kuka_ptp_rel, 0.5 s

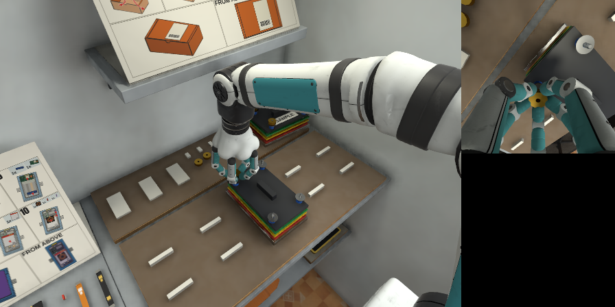R joints -3 10 102 0 68 -164, 548 25 124, 0 0 -100, -97 22 0, 19, tips 0 -17 146, 17 -6 146, 10 14 146, -10 14 146, -17 -5 146. Torso joints 534. Base. Camera 186 309 648, 57 -42 -70, -60 -80 -1

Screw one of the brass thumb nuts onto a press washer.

PTP_REL {A1 0.00, A2 0.43, A3 0.45, A4 0.00, A5 -0.87, A6 0.00}
GRIP(3.9)
SET_little({little_x 0.0, little_y -1.1, little_z 0.9})
